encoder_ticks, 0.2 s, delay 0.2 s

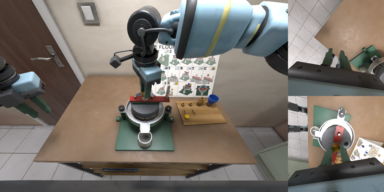R joints 134 13 -96 93 -70 89 -37, 458 -5 206, 0 -1 -100, 90 43 -1, 25. L joints 149 72 -108 126 -73 96 84, 372 335 202, 0 0 -100, 52 -86 0, 24. Torso joints 429. Base. Head 0 47. Camera 182 0 478, 68 0 -73, 0 -100 0
3576,2198,959,3103,1247,3057,1628,25,3744,2872,816,3487,1217,3144,3008,24,429,0,0,2048,2048,2582

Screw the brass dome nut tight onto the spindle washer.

3575,2195,958,3101,1246,3055,1629,19,3744,2872,815,3487,1217,3144,3008,24,429,0,0,2048,2047,2580
